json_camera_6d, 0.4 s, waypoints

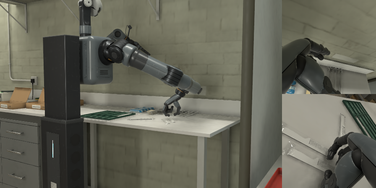R 185 133 1873, 9 99 12, -99 8 11, 11, tips 17 27 108, 26 65 109, 6 44 75, -13 40 66. L 26 -282 2113, 71 54 -44, -35 -27 -90, 96, tips 17 13 122, 29 -106 123, 6 -107 125, -18 -107 121. Base. Camera 308, 0 -100 -8
{"right": {"position": [0.185, 0.133, 1.873], "rotation": [-0.098, 0.131, -0.987, -0.991, 0.075, 0.108], "gripper": 0.011, "thumb": [0.017, 0.027, 0.108], "index": [0.026, 0.065, 0.109], "middle": [0.006, 0.044, 0.075], "ring": [-0.013, 0.040, 0.066]}, "left": {"position": [0.026, -0.282, 2.113], "rotation": [0.608, -0.794, 0.007, -0.348, -0.274, -0.897], "gripper": 0.096, "thumb": [0.017, 0.013, 0.122], "index": [0.029, -0.106, 0.123], "middle": [0.006, -0.107, 0.125], "ring": [-0.018, -0.107, 0.121]}, "base": [0.000, 0.000, 0.000]}

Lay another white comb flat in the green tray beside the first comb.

{"right": {"position": [0.179, 0.157, 1.865], "rotation": [-0.108, 0.041, -0.993, -0.994, 0.007, 0.109], "gripper": 0.010, "thumb": [0.017, 0.027, 0.108], "index": [0.025, 0.065, 0.109], "middle": [0.006, 0.044, 0.074], "ring": [-0.013, 0.040, 0.066]}, "left": {"position": [0.026, -0.282, 2.113], "rotation": [0.608, -0.794, 0.007, -0.348, -0.274, -0.897], "gripper": 0.096, "thumb": [0.017, 0.013, 0.122], "index": [0.029, -0.106, 0.124], "middle": [0.006, -0.107, 0.125], "ring": [-0.018, -0.107, 0.121]}, "base": [0.000, 0.000, 0.000]}
